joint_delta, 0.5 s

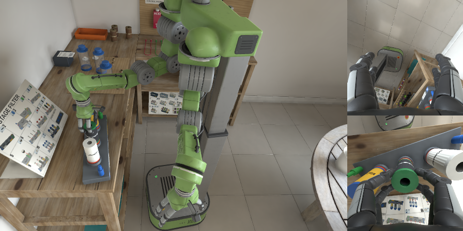R joints -26 -1 73 33 49 -133 -1, 507 11 163, 0 0 -100, 23 97 0, 40, tips 19 -28 146, 18 28 146, -18 28 146, -18 -28 146. L joints 73 -43 96 65 105 165 -137, 180 511 221, 0 0 -100, 98 20 0, 126, tips 18 74 147, 18 -74 147, -18 -74 147, -18 74 147. Torso joints 830. Base. Camera 324 814 965, -20 -70 -68, -98 21 8

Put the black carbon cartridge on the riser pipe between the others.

R500501500499500499501515t500493500i500508500m500508500r500491500 B500500500
